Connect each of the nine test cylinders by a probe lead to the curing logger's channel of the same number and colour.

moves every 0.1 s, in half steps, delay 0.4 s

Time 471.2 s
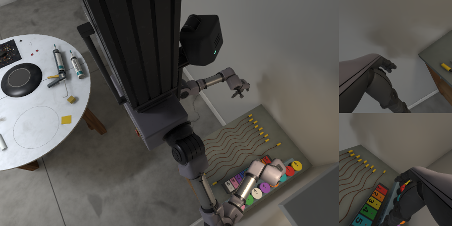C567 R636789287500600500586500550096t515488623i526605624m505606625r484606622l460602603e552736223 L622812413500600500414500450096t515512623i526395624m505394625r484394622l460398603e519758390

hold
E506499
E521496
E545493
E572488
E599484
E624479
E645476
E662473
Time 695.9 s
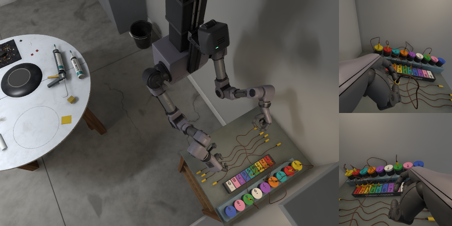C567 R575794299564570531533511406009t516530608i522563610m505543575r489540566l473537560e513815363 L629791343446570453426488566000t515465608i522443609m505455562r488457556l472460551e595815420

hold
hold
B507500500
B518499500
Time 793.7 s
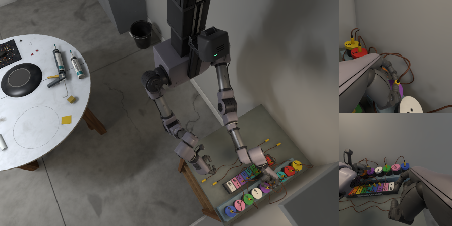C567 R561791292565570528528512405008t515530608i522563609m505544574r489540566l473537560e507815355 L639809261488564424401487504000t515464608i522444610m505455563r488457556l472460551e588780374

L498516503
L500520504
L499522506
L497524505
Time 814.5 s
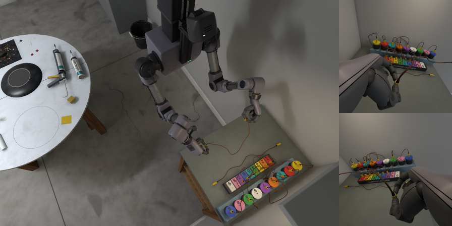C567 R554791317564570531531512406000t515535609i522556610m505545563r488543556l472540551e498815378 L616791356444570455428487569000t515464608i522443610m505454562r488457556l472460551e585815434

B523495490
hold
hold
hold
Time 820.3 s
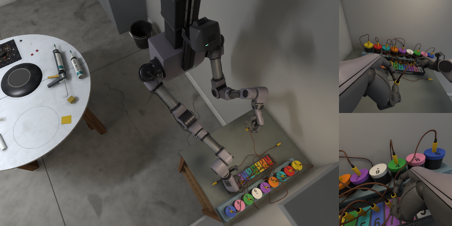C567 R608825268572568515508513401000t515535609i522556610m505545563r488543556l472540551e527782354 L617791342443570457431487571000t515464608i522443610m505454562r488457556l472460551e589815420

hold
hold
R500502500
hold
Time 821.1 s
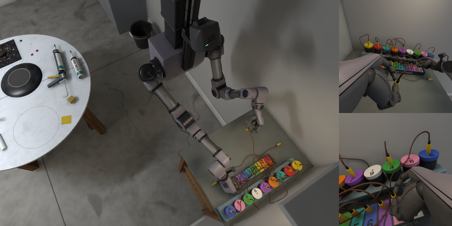C567 R605826267572568515508513401000t515535609i522556610m505545563r488543556l472540551e525784354 L617791341443570457431487571000t515464608i522443610m505454562r488457556l472460551e589815420

hold
hold
hold
hold
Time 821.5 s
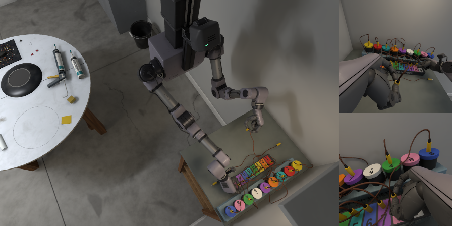C567 R605827267572568515508513401000t515535609i522556610m505545563r488543556l472540551e525784353 L617791341443570457431487571000t515464608i522443610m505454562r488457556l472460551e588815420

hold
R499504502
R499506502
Rt501511495i499491495
R501506503t501512494i499489494
Rt502514493i499488493
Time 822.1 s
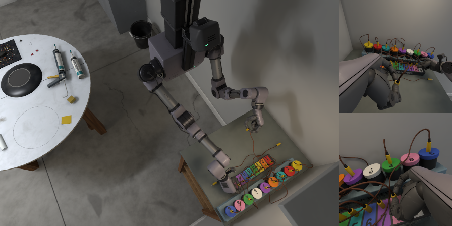C567 R605827267572568515508513401000t515535609i522556610m505545563r488543556l472540551e525784353 L617791341443570457431487571000t515464608i522443610m505454562r488457556l472460551e588815420

R499506502500500500500t503515492i499486492
Rt504517491i499485490
hold
Rt504521488i499482487
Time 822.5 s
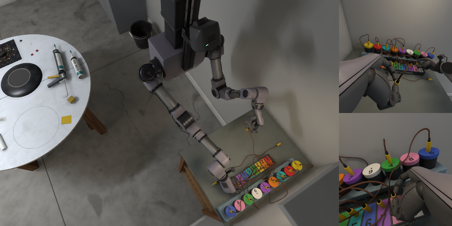C567 R605827267572568515508513401000t514535609i522556610m505545563r488543556l472540551e525784354 L617791341443570457431487571000t515464608i522443610m505454562r488457556l472460551e588815420

Rt505526483i498477482
Rt505527482i498476481
Rt506527482
hold
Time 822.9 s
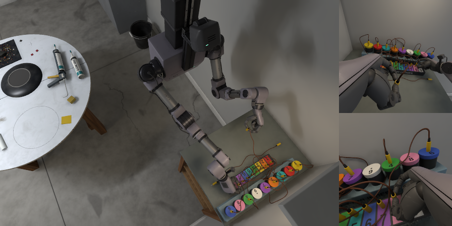C567 R605827267572568514508513401000t515535609i522556610m505545563r488543556l472540551e525784354 L617791341443570457431487571000t515464608i522443610m505454562r488457556l472460551e588815420

R499508502i498476480
R498512503
R498514503
R498516503
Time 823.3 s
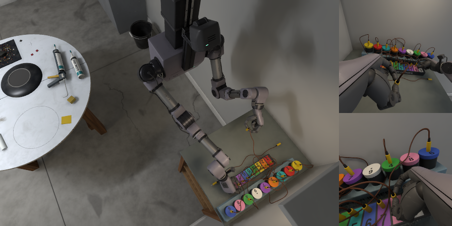C567 R605827267572568514508513401000t514535609i522556610m505545563r488543556l472540551e525784354 L617791341443570457431487571000t515464608i522443610m505454562r488457556l472460551e588815420

R498512503
R498514503
R498516503
R497518505
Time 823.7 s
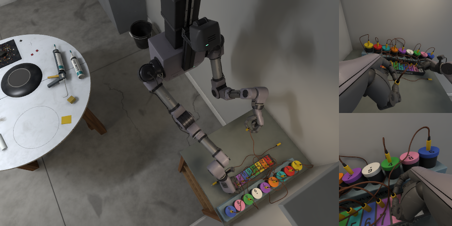C567 R605828267572568514508513401000t514535609i522556610m505545563r488543556l472540551e525784354 L617791341443570457431487571000t515464608i522443610m505454562r488457556l472460551e588815420

R496520507
R496522507
R496524507
R495526509
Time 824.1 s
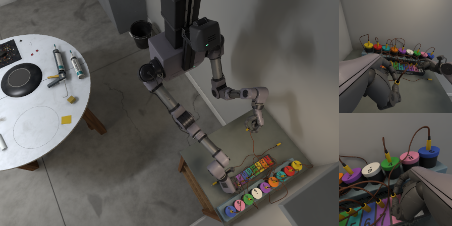C567 R605828267572568514508512401000t515535609i522556610m505545563r488543556l472540551e525784354 L617791341443570457431487571000t515464608i522443610m505454562r488457556l472460551e588815420

R495528509
R495530509
hold
R498518508
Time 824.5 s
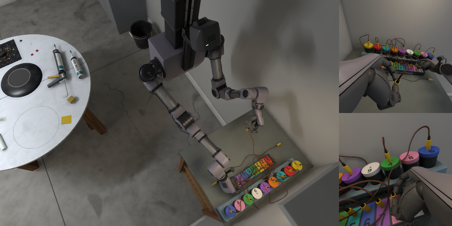C567 R605829267572567514508512401000t515535609i522556610m505545563r488543556l472540551e525785354 L617791341443570457431487571000t515464608i522443610m505454562r488457556l472460551e588815420

R499516506
R499514506t507528480i498477482
hold
R499514506
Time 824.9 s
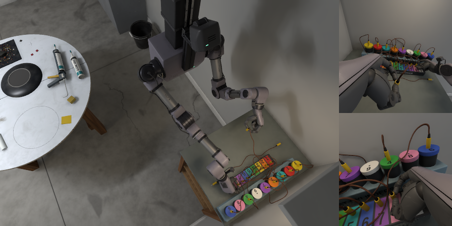C567 R605830267572568514508512401000t513535610i522555609m505545563r488543556l472540550e525785354 L617791341443570457431487571000t515464608i522443610m505454562r488457556l472460551e588815420

hold
hold
R498508503t504516491i499487492
R499502502t500499500i500499500
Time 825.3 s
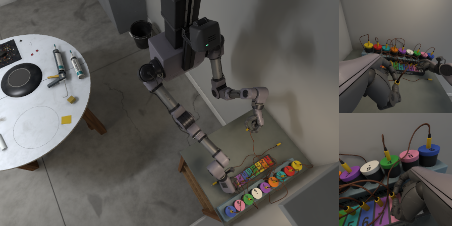C567 R605830267572568514508512401000t513535610i522555609m505545563r488543556l472540550e525784353 L617791341443570457431487571000t515464608i522443610m505454562r488457556l472460551e589815420

R500500500i500501500
R500496500
R503488499502500501500t500498500i500502500
R504478500502500504500
R507472500502500504500t500495500i500505500m500500501
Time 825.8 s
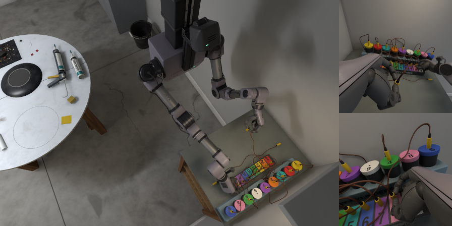C567 R605830267571568515508513401000t513535610i522555609m505545563r488543556l472540550e525783353 L617791341443570457431487571000t515464608i522443610m505454562r488457556l472460551e589815420

R506478501502500504500t501497499m500499505r500498504l500499504
R502488501t502498499m500500506r500499505l501497505
R500496500t502500499m500500506r500499505l501498506
Rm500500506r500499506l500499505
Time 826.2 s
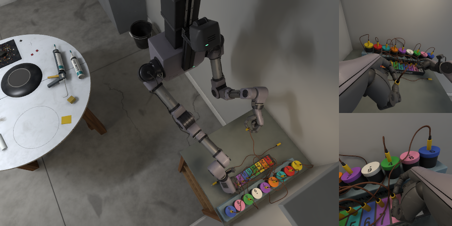C567 R605827267570569515507514401002t513533610i522557609m505545563r488543556l472540551e526781353 L617791341443570457431487571000t515464608i522443610m505454562r488457556l472460551e589815420

Rt501501500m500499505l500500504
Rt501503500i500499501m500499504r500498505
Rt500506500i499496501
Ri500495500m500500501
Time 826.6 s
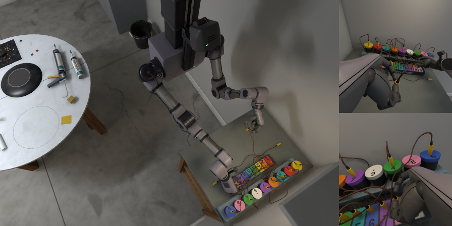C567 R606825267569570516507515401007t515530609i522561609m505544569r488542561l473537556e527781352 L617791341443570457431487571000t515464608i522443610m505454562r488457556l472460551e589815420

Ri500494500
Rt500503500i499494500
Rt500503500i499495500
Rt500499499i500497499
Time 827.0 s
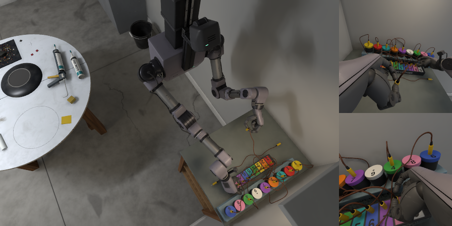C567 R606825267570570516507515401001t515534609i522559610m505543574r489540566l473537559e527780352 L617791341443570457431487571000t515464608i522443610m505454562r488457556l472460551e589815420

Rt501506497i499493496m500500499r500500499l500500499
Rt502513493i499487491m500500497r500500497l500500498
Rt503518491i499484489l500500497
Rm500500497r500500497
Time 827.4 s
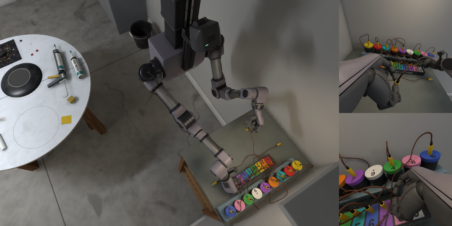C567 R606825267570570516507515401000t515537609i521553611m505543574r489540566l473538559e527780352 L617791341443570457431487571000t515464608i522443610m505454562r488457556l472460551e589815420

Rm500500497r500500497l500500498
Rt504517491m500500497r500500497l500500498
R499510502m500500497r500500497l500500498
R498516503m500500497r500500497l500500498
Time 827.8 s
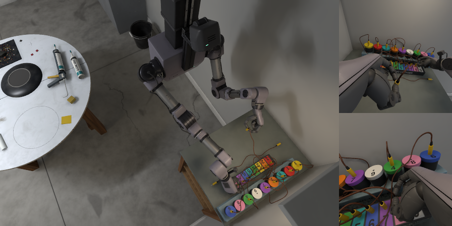C567 R606824267570570516507515401000t514537608i521551610m505543571r489540563l473538557e527780352 L617791342443570457431487571000t515464608i522443610m505454562r488457556l472460551e589815420

R494524506
R492532509i499485489m500500497r500501497l500501498
R491542511502500501500
R492548514
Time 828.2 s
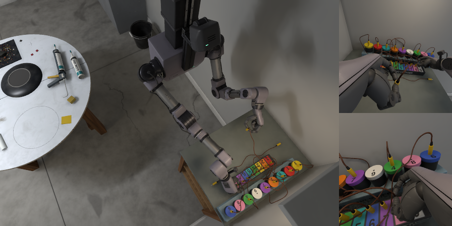C567 R606824267570570516507515401000t514537608i521551610m505543568r489540560l473538555e527781353 L617791341443570457431487571000t515464608i522443610m505454562r488457556l472460551e588815420

R490546513m500501498r500501499l500501499
R489548515
hold
R491546516m500501499r500502499l500501499
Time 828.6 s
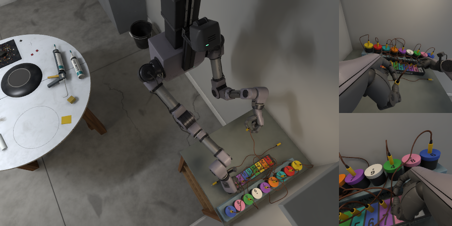C567 R606826267570569515507515401000t514537607i521551609m505543565r488541557l473538553e526783354 L617791341443570457431488571000t515464608i522443610m505454562r488457556l472460551e588815420

R493540512
R495532509
R497518505
R499508502 Li499509494
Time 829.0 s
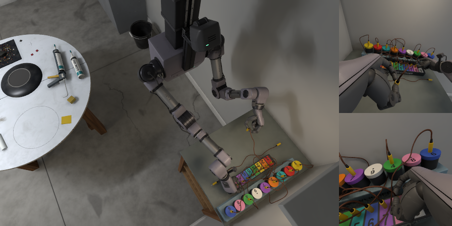C567 R606826267571569515507514401000t515537606i521551609m505544563r488542556l472539552e526783354 L617791341443570457431488571000t515464608i522443610m505454562r488457556l472460551e588815420

R499506502
hold
hold
R500504500t504517492
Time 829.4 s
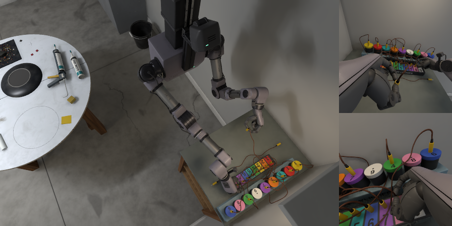C567 R606826267570570516507515401000t515537606i521551609m505545562r488543555l472540551e527780352 L617791341443570457431487571000t515464608i522443610m505454562r488457556l472460551e588815420

R500498500t503511495i499491493m500499503r500499503l500499502
Rt502501499i500503498m500498507r500499505l501498505
R498496499t502493501i501511500m500499507r500497508
R484486495t502491501i501512500m500499508r500499506l500499505
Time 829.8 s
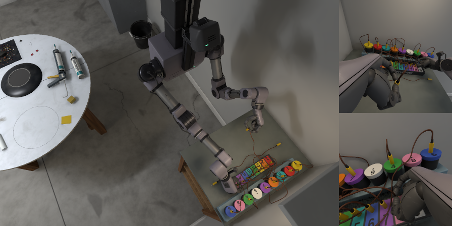C567 R606826267570570516507516401000t514537607i521551609m505545562r488543555l472540551e527780352 L617791341443570457431487571000t515464608i522444610m505454562r488457556l472460551e589815420

R469474494t501491501i501511501m500500506r500499505l500500505
R458462492t500496501i500504501r500499503
R460454493l500500502
R474466497t500501500i500499500
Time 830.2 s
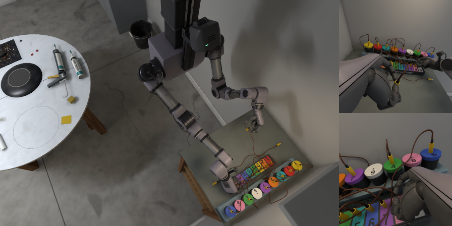C567 R605824267570570516507516402003t515533608i522560609m505543570r489541563l473538556e526782353 L617791341443570457431487571000t515464608i522444610m505454562r488457556l472460551e589815420

R491486499
hold
hold
hold
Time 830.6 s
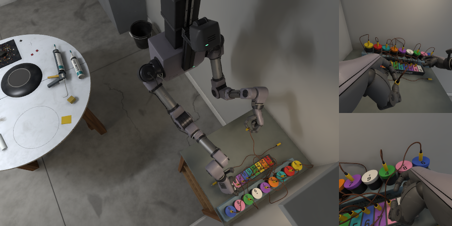C567 R597816265570570516507515401010t515529609i522564610m505543574r489540566l473538560e523788354 L617791341443570457431487571000t515464608i522444610m505454562r488457556l472460551e589815420

hold
R487494511500498500500
R471484522500496500500
R452476539500494500500
R443470550498492499500
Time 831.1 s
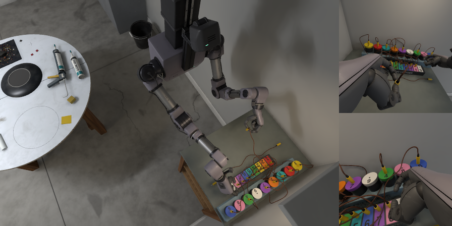C567 R597816266570570516507516401009t516530608i522563609m505543574r489540566l473538560e523788354 L617791341443570457431487571000t515464608i522444610m505454562r488457556l472460551e589815420

R435464557498490499500
R433464560500488500500
R433462560500488500500
R433462560500488500500
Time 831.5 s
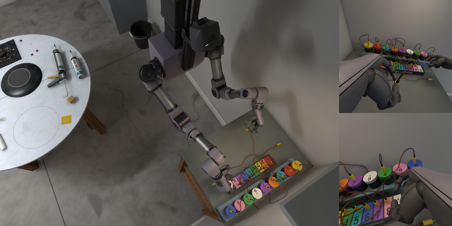C567 R588811273569570518511515402009t516530608i522563609m505543574r489540566l473538560e518798360 L617791341443570457431487571000t515464608i522444610m505454562r488457556l472460551e589815420

R429462563500488500500
R432462562500490500500
R434462561500490500500
R435462560500490500500
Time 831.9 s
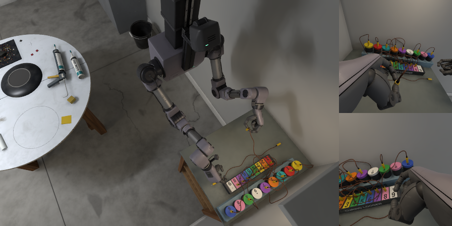C567 R574803286568570522518514403009t516530608i522563609m505543574r489540566l473538560e512808366 L617791341443570457431487571000t515464608i522444610m505454562r488457556l472460551e589815420

R442468552500490500500
R453474542500492500500
R474486524500494500500
R493496508
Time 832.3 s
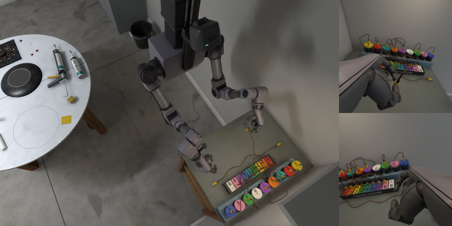C567 R560795299567570525524512404009t516530608i522563609m505543574r489540566l473538560e505814369 L617791342443570457431487571000t515464608i522444610m505454562r488457556l472460551e589815420

hold
hold
B500499499
B506493489
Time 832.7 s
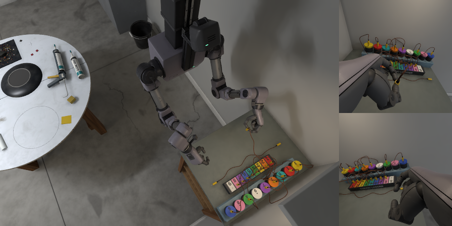C567 R553792305565570528527512405009t516530608i522563609m505543574r489540566l473538560e500816369 L617791342443570457431487571000t515464608i522444610m505454562r488457556l472460551e589815420

B515481473
B525468456
B530460445
B530460444
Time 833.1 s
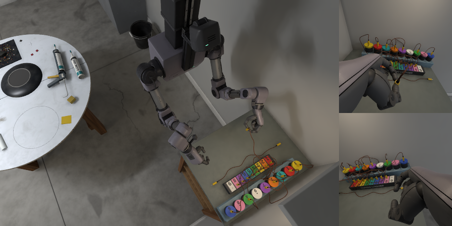C567 R553792305566570528527512405009t516530608i522563609m505543574r489540566l473538560e498815367 L616791341443570457431487571000t515464608i522444610m505454562r488457556l472460551e588815418

B525466453
B517478469
Li499508496
hold
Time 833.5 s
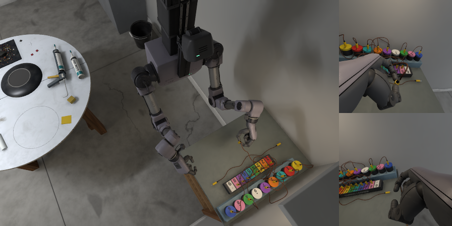C567 R527791285569570519514512402009t516530608i522563609m505543574r489540566l473538560e480815353 L595791313438570465441487580000t515464608i522444610m505454562r488457556l472460551e576815391

hold
hold
hold
hold
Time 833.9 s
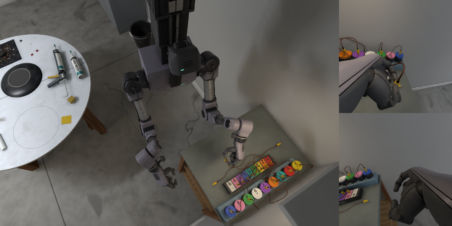C567 R512792275570570514507512401009t516530608i522563609m505543574r489540566l473538560e472815349 L581791298435570470447487584000t515464608i522444610m505454562r488457556l472460551e570815380

hold
hold
hold
hold
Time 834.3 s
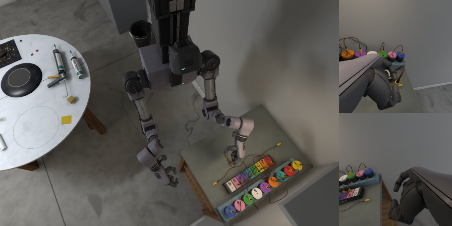C567 R512792276570570514507512401009t516530608i522563609m505543574r489540566l473538560e472815349 L581791299435570470447487584000t515464608i522444610m505454562r488457556l472460551e570815381

L511494472500486500500
L523486444499474502500
L529482425497466501500t501491496i499509495m500501501
L532482422497462501500t502490495i499510494
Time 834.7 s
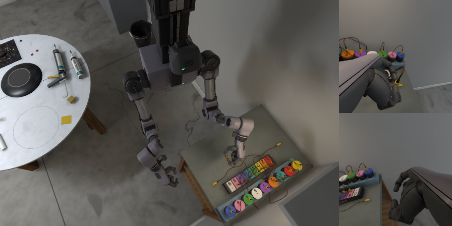C567 R512792276570570514507512401009t516530608i522563609m505543574r489540566l473538560e472815349 L581791299435570470447487584000t515464608i522444610m505454562r488457556l472460551e570815381

L530484421497460501500t502488494i499512492
L527486423498460499500t503487493i499513491
L527488425498460499500t503485492i499515490
L526492428498460499500t503483491i499517489
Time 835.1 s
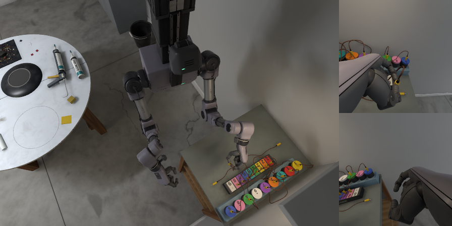C567 R512792276570570514507512401009t516530608i522563609m505543574r489540566l473538560e472815349 L586789286441569458433487573000t515464608i522444610m505455562r488457556l472460551e565809372

L525498430496460499500
L522504432496460499500
L519512437497460501500
L517522440497460501500
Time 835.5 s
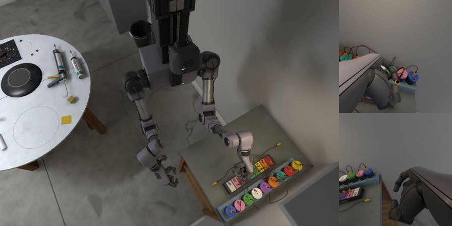C567 R512792276570570514507512401009t516530608i522563609m505543574r489540566l473538560e472815349 L593786270455568443415487551000t515464608i522444610m505455563r488457556l472460551e560801364

L515538448498460499500
L508552456498462499500
L502560469498474499500
L500562481498488499500
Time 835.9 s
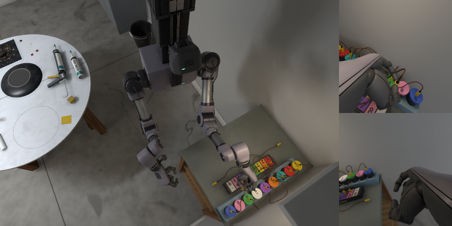C567 R512792276570570514507512401009t516530608i522563609m505543574r489540566l473538560e472815349 L598788256472567432404487526000t513464608i522444611m505455563r488457556l472460551e557794358

L501540492t504485492i499515489
Lt503489495i499511493m500499499
Lt503492496i499509494
hold
